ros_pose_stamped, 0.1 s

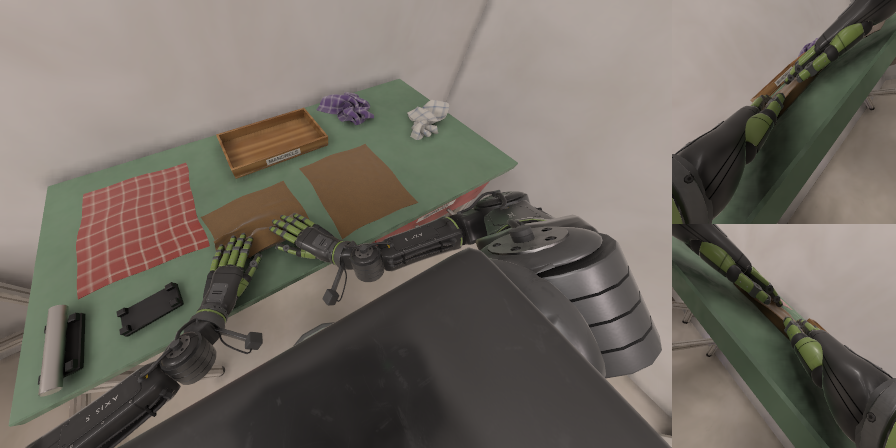R 364 -73 817, 41 24 -88, 76 44 48, 30, tips 55 104 74, 26 146 94, 4 152 103, -18 145 97, -40 123 85. L 361 80 818, 42 -23 -88, -76 44 -48, 29, tips 55 -104 75, 27 -144 95, 5 -152 103, -18 -145 97, -40 -123 85. Base. Head -28 58. Camera 80 -32 1389, 47 -25 -85, -47 -88 0
right_pose: {position: {x: 0.3640, y: -0.0734, z: 0.8165}, orientation: {x: 0.484, y: 0.840, z: 0.211, w: 0.124}}
right_gripper: {position: 0.0301}
right_thumb: {thumb_x: 0.0553, thumb_y: 0.1037, thumb_z: 0.0743}
right_index: {index_x: 0.0264, index_y: 0.1456, index_z: 0.0943}
right_middle: {middle_x: 0.0042, middle_y: 0.1520, middle_z: 0.1026}
right_ring: {ring_x: -0.0179, ring_y: 0.1448, ring_z: 0.0973}
right_little: {little_x: -0.0401, little_y: 0.1226, little_z: 0.0854}
left_pose: {position: {x: 0.3610, y: 0.0804, z: 0.8181}, orientation: {x: -0.484, y: 0.840, z: -0.212, w: 0.126}}
left_gripper: {position: 0.0293}
left_thumb: {thumb_x: 0.0555, thumb_y: -0.1036, thumb_z: 0.0746}
left_index: {index_x: 0.0266, index_y: -0.1435, index_z: 0.0954}
left_middle: {middle_x: 0.0046, middle_y: -0.1522, middle_z: 0.1034}
left_ring: {ring_x: -0.0176, ring_y: -0.1453, ring_z: 0.0973}
left_little: {little_x: -0.0400, little_y: -0.1230, little_z: 0.0849}
base: {forward: 0.0000, left: 0.0000, turn_left: 0.000}
head: {pan: -0.490, tilt: 1.012}

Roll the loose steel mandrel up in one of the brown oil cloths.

right_pose: {position: {x: 0.3729, y: -0.0737, z: 0.8138}, orientation: {x: 0.485, y: 0.841, z: 0.207, w: 0.121}}
right_gripper: {position: 0.0282}
right_thumb: {thumb_x: 0.0549, thumb_y: 0.1037, thumb_z: 0.0747}
right_index: {index_x: 0.0254, index_y: 0.1416, index_z: 0.0983}
right_middle: {middle_x: 0.0050, middle_y: 0.1513, middle_z: 0.1034}
right_ring: {ring_x: -0.0180, ring_y: 0.1450, ring_z: 0.0972}
right_little: {little_x: -0.0401, little_y: 0.1227, little_z: 0.0853}
left_pose: {position: {x: 0.3689, y: 0.0806, z: 0.8124}, orientation: {x: -0.486, y: 0.841, z: -0.204, w: 0.121}}
left_gripper: {position: 0.0295}
left_thumb: {thumb_x: 0.0554, thumb_y: -0.1036, thumb_z: 0.0746}
left_index: {index_x: 0.0266, index_y: -0.1447, index_z: 0.0920}
left_middle: {middle_x: 0.0044, middle_y: -0.1524, middle_z: 0.1025}
left_ring: {ring_x: -0.0179, ring_y: -0.1460, ring_z: 0.0948}
left_little: {little_x: -0.0399, little_y: -0.1222, little_z: 0.0856}
base: {forward: -0.0002, left: -0.0002, turn_left: 0.000}
